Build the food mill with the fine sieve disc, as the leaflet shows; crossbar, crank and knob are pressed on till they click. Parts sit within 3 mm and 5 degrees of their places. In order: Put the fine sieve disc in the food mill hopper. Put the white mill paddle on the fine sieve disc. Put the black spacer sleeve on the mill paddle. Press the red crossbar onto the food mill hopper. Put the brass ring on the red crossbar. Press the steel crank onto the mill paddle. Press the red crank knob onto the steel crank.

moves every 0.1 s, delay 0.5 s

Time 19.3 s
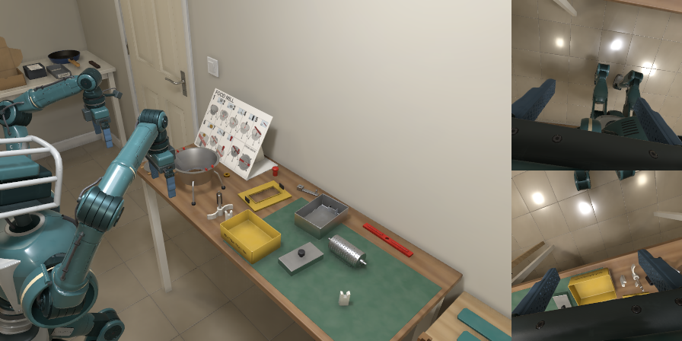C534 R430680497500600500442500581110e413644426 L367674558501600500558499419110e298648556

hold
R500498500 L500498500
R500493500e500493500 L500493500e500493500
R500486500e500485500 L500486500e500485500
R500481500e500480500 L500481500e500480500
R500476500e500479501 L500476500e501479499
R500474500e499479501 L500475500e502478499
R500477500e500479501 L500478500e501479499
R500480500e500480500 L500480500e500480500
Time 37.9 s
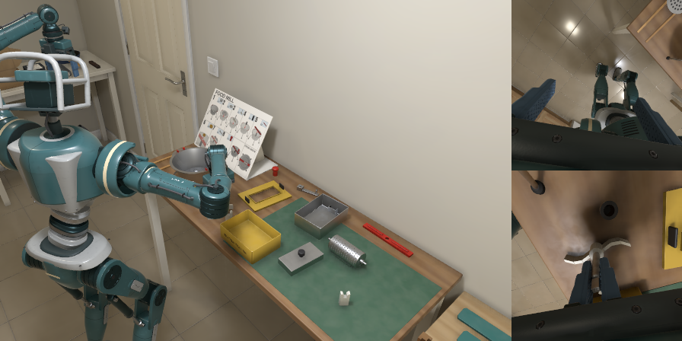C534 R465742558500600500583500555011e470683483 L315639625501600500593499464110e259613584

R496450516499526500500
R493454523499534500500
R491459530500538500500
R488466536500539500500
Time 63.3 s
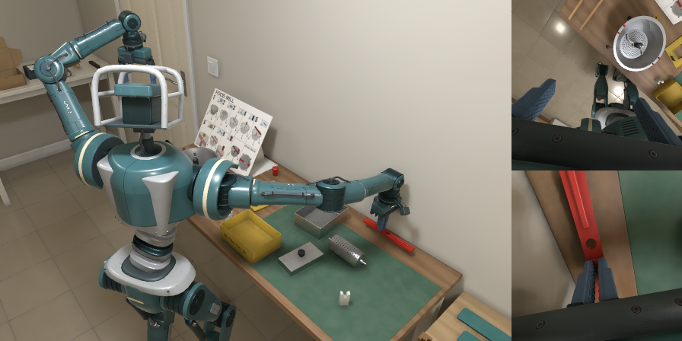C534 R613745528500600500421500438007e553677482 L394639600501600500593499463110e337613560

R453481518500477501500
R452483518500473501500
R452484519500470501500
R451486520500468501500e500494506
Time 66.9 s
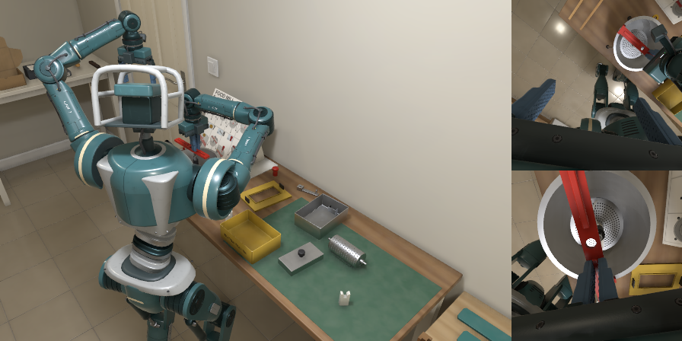C534 R440707596500600500571500570007e504656557 L394639600501600500593499463110e337613560

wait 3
R505504501
R508509501
R507510501
R503510500
R500511500
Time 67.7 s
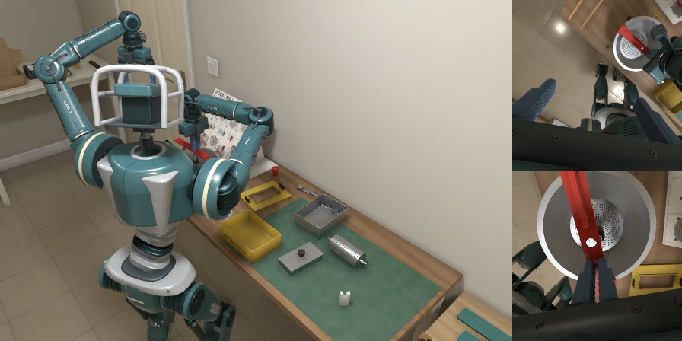C534 R440707596500600500571500570007e504656557 L394639600501600500593499463110e337613560

R500512500
R500511500500499500500
R500509500
R500505500
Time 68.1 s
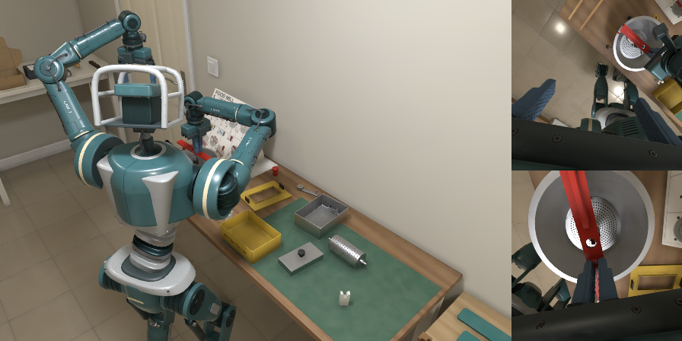C534 R442710596500600500571500570007e506658557 L394639600501600500593499463110e337613560

hold
hold
R500505499
R499511499
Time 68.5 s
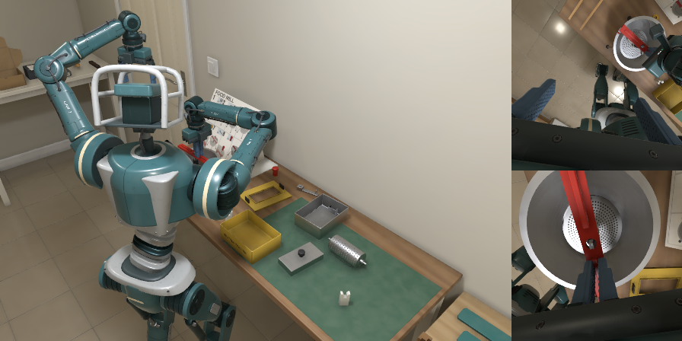C534 R442715596500600500571500571007e507661557 L394639600501600500593499463110e337613560

R499512500
R500512501
R501514501
R501517501
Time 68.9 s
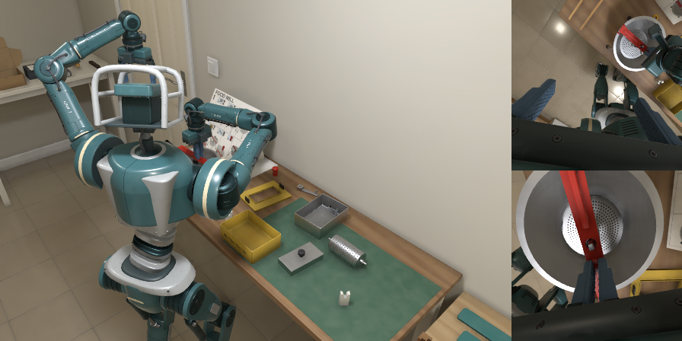C534 R442716596500600500571500571007e507661557 L394639600501600500593499463110e337613560

R500517501
hold
hold
R500510501
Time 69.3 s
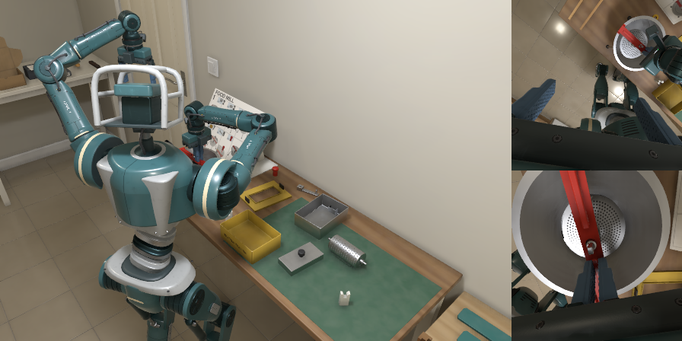C534 R442719596500600500571500570007e507663558 L394639599501600501593499463110e337613560

R500504501
R500500501
R500498501
hold
hold
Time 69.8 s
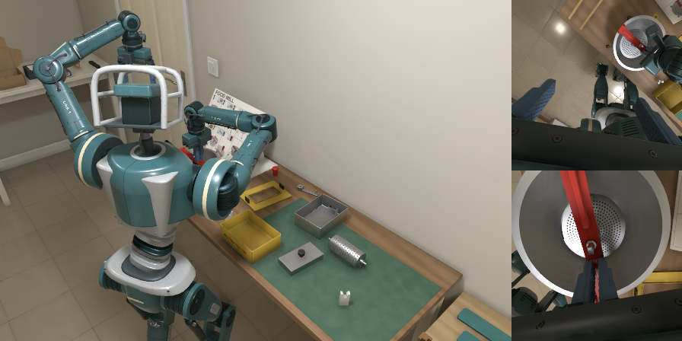C534 R442719596500600500571500570007e507663558 L394639599501600501593499463110e337613560

hold
R500500501500500500513
hold
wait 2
R500498500
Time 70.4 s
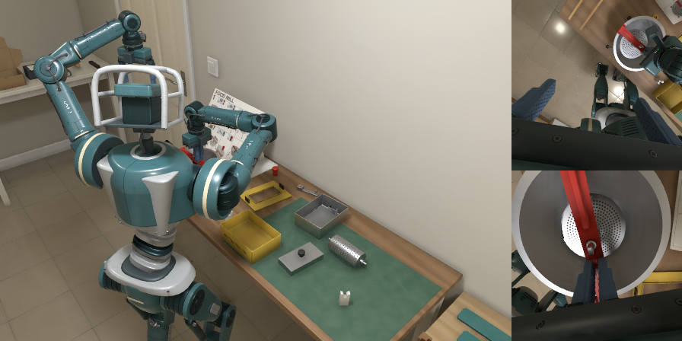C534 R442719596500600500571500570007e507663558 L394639600501600500593499463110e337613560

R500491500
R500482500
R502474501
R506468502500499500528
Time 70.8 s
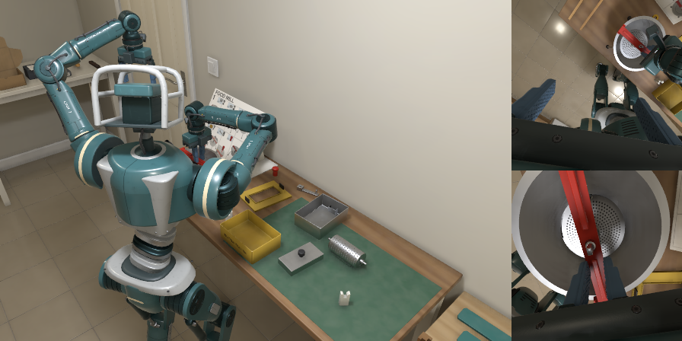C534 R442719596500600500571500570020e507663558 L394639600501600500593499463110e337613560

R516468508501498501500
R528471516501496502500
R536478522502494504500
R539487525503492506500
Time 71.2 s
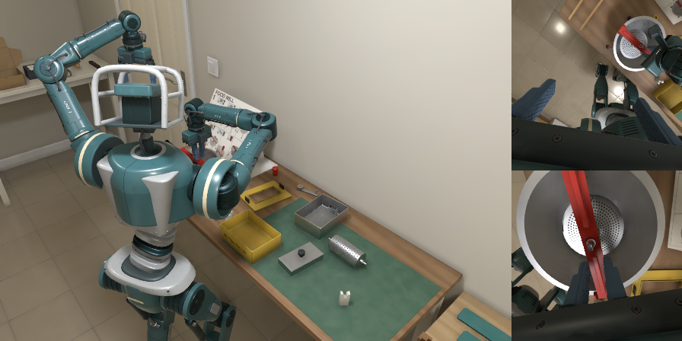C534 R442714596500600500571500570020e507659557 L394639600501600500593499463110e337613560

R539499528503491506500
R537508530504490505500
R531520531504490505500
R523530530504491506500
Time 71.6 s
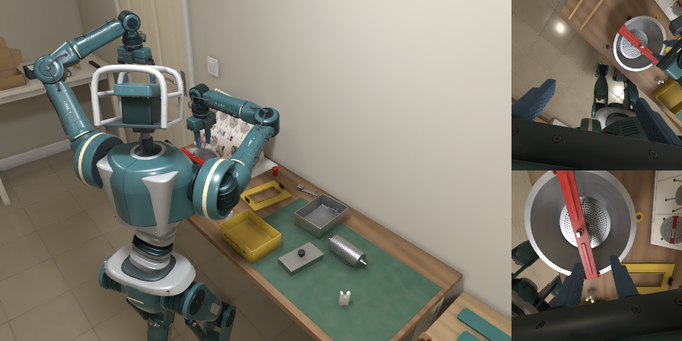C534 R449702600498600501569500573042e510655554 L394639600501600500593499463110e337613560

R514539527505491506500
R505543523505491505500
R498546519504493504500
R494545516503495502500
